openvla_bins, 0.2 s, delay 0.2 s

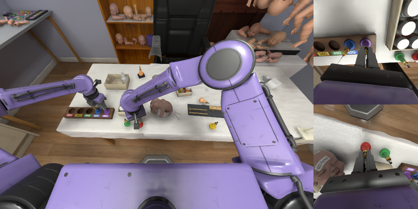R -108 92 613, 0 53 85, -92 34 -21, 10. L -338 14 657, 0 53 85, 96 23 -14, 10. Base. Head 0 58. Camera 652, 0 -53 -85

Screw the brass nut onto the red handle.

128 128 128 129 171 196 0 128 127 126 127 128 128 54 128 128 128 128 128
